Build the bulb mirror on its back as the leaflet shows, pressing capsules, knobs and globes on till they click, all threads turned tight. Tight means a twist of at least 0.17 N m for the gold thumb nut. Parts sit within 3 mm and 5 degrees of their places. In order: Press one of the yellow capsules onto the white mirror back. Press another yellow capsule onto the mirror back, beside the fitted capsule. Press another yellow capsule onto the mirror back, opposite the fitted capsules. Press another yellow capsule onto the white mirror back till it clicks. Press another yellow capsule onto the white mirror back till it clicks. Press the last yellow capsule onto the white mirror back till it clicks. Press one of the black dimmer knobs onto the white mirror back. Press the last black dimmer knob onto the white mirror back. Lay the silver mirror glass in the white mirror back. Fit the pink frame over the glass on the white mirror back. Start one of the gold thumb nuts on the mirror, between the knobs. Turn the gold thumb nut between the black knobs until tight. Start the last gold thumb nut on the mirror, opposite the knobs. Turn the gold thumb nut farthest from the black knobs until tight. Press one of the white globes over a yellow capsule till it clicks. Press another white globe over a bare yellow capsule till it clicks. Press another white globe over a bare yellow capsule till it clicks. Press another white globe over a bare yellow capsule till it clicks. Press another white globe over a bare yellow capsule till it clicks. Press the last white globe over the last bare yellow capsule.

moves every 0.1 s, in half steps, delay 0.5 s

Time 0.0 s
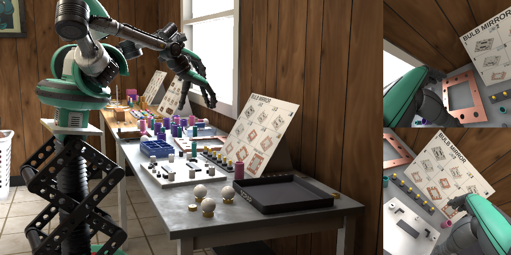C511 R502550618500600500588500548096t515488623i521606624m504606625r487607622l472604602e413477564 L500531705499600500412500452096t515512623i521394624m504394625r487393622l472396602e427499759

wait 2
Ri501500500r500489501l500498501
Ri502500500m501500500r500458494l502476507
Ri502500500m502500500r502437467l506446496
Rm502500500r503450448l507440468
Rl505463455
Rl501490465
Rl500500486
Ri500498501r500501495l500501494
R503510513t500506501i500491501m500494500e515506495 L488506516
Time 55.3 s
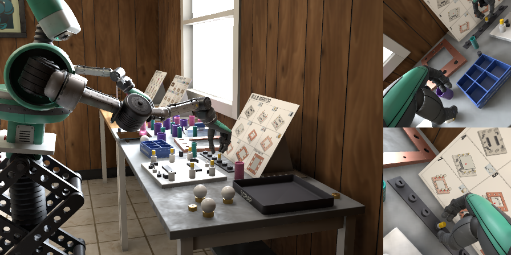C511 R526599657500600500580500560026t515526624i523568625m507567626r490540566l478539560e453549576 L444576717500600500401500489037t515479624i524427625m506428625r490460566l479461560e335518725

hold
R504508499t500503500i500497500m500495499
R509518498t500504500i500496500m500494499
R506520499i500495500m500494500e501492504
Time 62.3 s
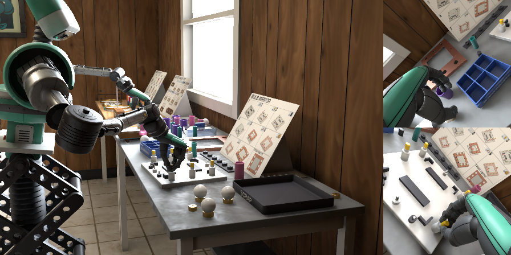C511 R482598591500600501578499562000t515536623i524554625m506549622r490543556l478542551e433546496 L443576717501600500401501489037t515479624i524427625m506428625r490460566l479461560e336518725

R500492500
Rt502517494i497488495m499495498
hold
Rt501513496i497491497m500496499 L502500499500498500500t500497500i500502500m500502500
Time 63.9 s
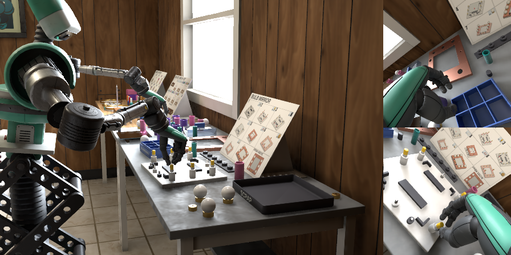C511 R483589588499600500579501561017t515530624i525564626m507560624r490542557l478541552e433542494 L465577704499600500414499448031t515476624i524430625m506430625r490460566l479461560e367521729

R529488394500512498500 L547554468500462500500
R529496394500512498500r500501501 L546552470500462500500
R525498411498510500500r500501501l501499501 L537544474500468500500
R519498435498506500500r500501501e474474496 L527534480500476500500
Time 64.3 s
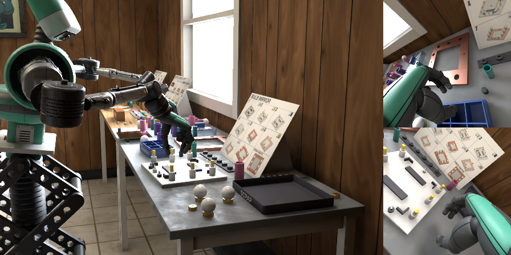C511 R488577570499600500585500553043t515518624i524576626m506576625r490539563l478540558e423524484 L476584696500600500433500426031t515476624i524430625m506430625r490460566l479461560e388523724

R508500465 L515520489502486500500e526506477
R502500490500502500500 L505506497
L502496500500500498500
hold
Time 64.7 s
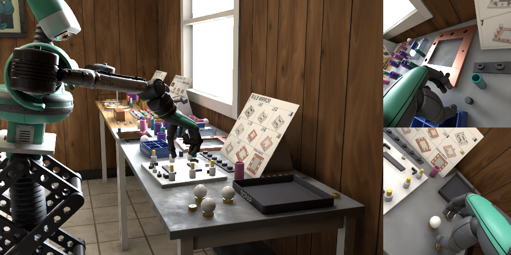C511 R494575549500600500589500546043t515518624i524576626m506576625r490540565l478539560e412508480 L486595690500600499455499411031t515476624i524430625m506430625r490460566l479461560e404529714

R500498500 L500500500
hold
L498512500t500496500i500504500m500504500
L495534497
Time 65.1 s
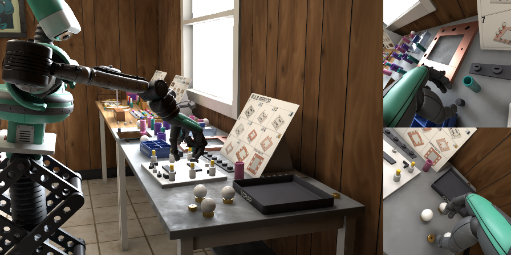C511 R495576544500600500589500545043t515518624i524576626m506576625r490540566l479539560e411507480 L488597688500600500461500408031t515476624i524430625m506430625r490460566l479461560e408530711

L495548495t500496500i500504500m500504500
L499546498t500496500i500504500m500504500
L500532500i500504500m500504500
Lt500497500i500504500m500505500
L500502500t500497500i500504500m500505500
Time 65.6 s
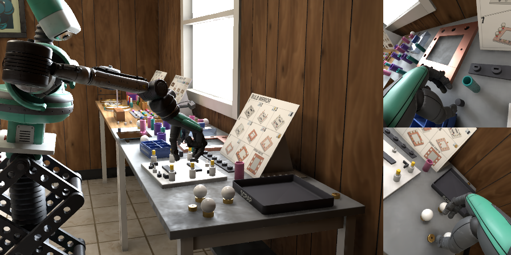C511 R495575544500600500589500545043t515518624i524576626m506576625r490540566l479539560e411507480 L488599688500600500460500408027t515474624i524432625m506432625r490460566l479461560e408532710

Lt500497500i500504500m500505500
Lt500496500i500504500m500505500
Lt500501500i500504500m500499500
Li500505500m500499500
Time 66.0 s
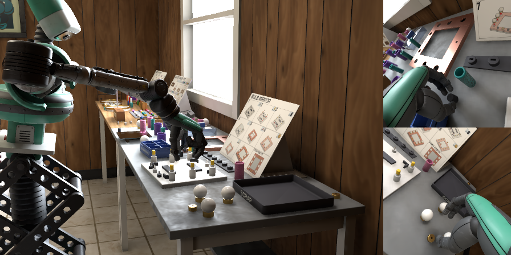C511 R495575544500600500589500545043t515518624i524576626m506576625r490540566l479539560e411507480 L487608688500600500460500408018t515470624i524437625m506437625r490460566l479461560e408535709

Lt500494499i499501500m500503499r500500499
Lt501486496i499503498m500507497r500500497l500500498
Lt501488497i499502499m500506498l501500497
Lt501488496i499504498m500506497r500500497
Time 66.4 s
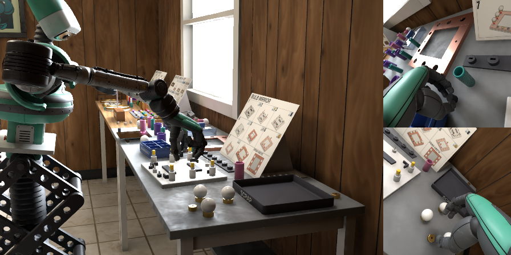C511 R495575544500600500589500545043t515518624i524576626m506576625r490540566l479539560e411507480 L487607688500600500460500408012t515468625i524441625m506441626r490460566l479461560e408535709

Lt501487496i499506498m499507497r500500497l501499497
Lm499508497
Lt501487496r500500497l500500498
Lr500500497l500500498
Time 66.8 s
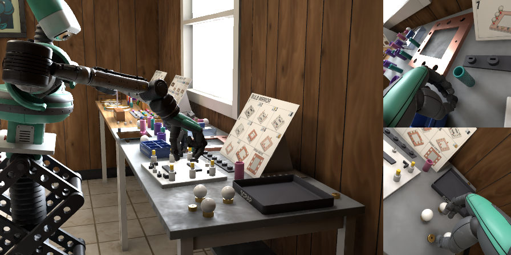C511 R495575544500600500589500545043t515518624i524576626m506576625r490540566l479539560e411507480 L487608688500600500460500408010t515467624i524442625m506441625r490460564l479461559e408535709

Ll500500498
L498494500r499499497l500499498
L498482500
L500460500500506500500e493476513
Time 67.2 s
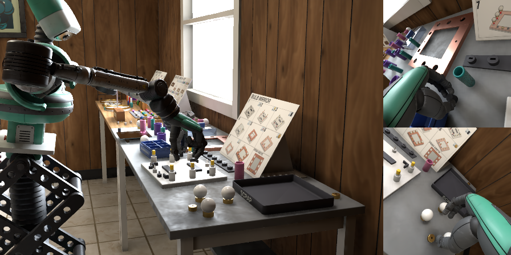C511 R495575544500600500589500545043t515518624i524576626m506576625r490540566l479539560e411507480 L487608688500600500460500408009t516466624i524442625m506442625r491460561l479460555e408535709

L498436500500520500500r500499499l500499499e484464523
L494424490500530500500e475462529
L489426479500536500500e473466527
L482440465500538500500t500487496r500499499l500499499
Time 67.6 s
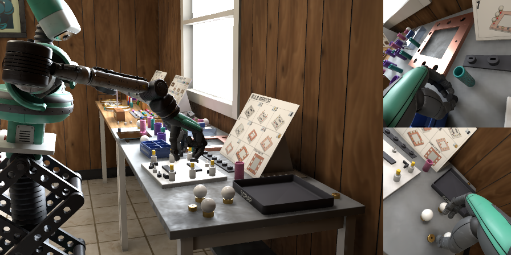C511 R495575544500600500589500545043t515518624i524576626m506576625r490540566l479539560e411507480 L487607688500600500460500408009t516466624i524442625m506442626r490459558l479460553e408535710

L475458449500538500500t501485495i498507498m500508496
L469474431500538500500t501483494i498507497m500509495r500499499
L463486420500538500500
L459496412500538502500t500487496i499505498m499507497e502496499
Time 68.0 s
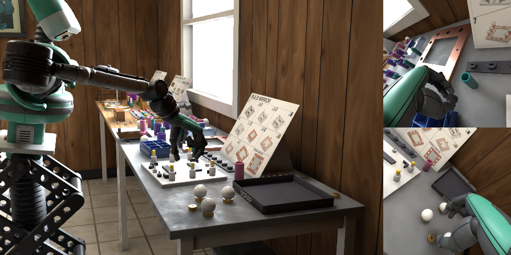C511 R495575544500600500589500545043t515518624i524576626m506576625r490540566l479539560e411507480 L486593686500600500446500416009t516466624i524442625m506442626r490458557l478459552e403527715

L457500410500538502500t500485495i499506498m499509496e510496494
L458500408500538500500t500487496m500508497e512502493
L456500408500536500500i499506498e517504490
L457500410498536500500t501486496e520500484
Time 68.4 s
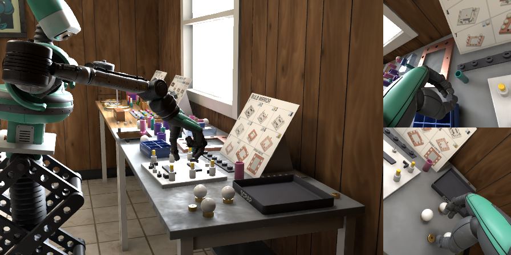C511 R495575544500600500589500545043t515518624i524576626m506576625r490540566l479539560e411507480 L481585674501600500425501434009t516466624i523443625m506442625r490457556l478458551e401525717

L457504412500538500500t500487496
L460514417500538500500t501486495m499509496
L464532426500538502500t500487496m499508496
L473542440498534501500
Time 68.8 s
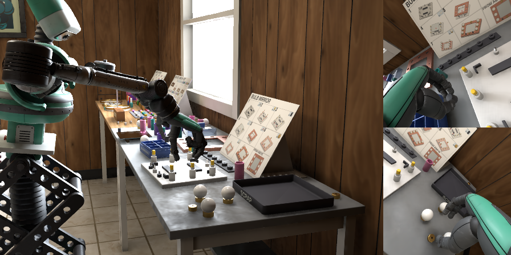C511 R495575544500600500589500545043t515518624i524576626m506576625r490540566l479539560e411507480 L472585654500600500409501458009t515466624i524442625m506442625r490457556l478458551e403525715

L481542459498526500500t501486496m499509496
L489532477500516500500t501484495i499507498
Lt501483494m499510495
Li498507497
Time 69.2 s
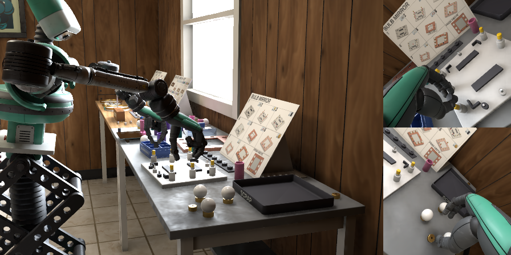C511 R495575544500600500589500545043t515518624i524576626m506576625r490540566l479539560e411507480 L463587636501600501401501485009t515466624i524442625m507441626r490457556l478458551e408527711

L500498502498500500500
hold
L500500500t500488496i499506498m500508497
L502506499
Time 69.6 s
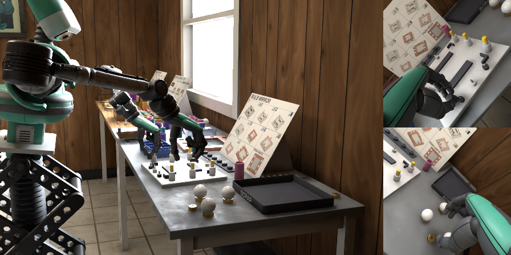C511 R495575544500600500589500545043t515518624i524576626m506576625r490540566l479539560e411507480 L459595628500600500400500502009t515466624i524442625m506442625r490457556l478458551e409531709

L507518496
L507526496e508506492
L504524499
L502516500
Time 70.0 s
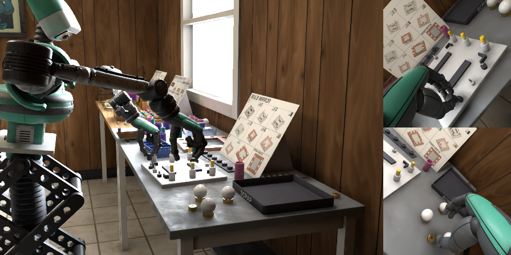C511 R495575544500600500589500545043t515518624i524576626m506576625r490540566l479539560e411507480 L459595628500600500400500502009t515466624i523442625m505442625r490457556l478458551e409531710

hold
Lt500486495
L500504502t500483495i499506498m500508496
Lt501482494i499507498m500509496
